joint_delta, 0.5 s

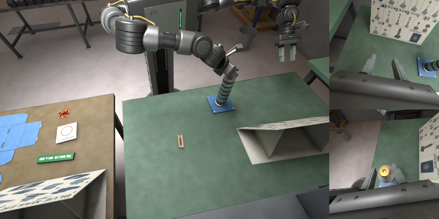R joints 106 -3 -107 86 -26 21 -86, 475 213 247, -14 69 -71, 98 19 0, 44. L joints 136 103 -121 118 -62 -7 -85, 460 552 215, 70 -12 -70, -17 -99 0, 46. Torso joints 676. Base. Camera 961 -241 790, -57 13 -81, 29 95 -5

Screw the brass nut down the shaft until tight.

R550618505619495478546500 L467257473550421449897500
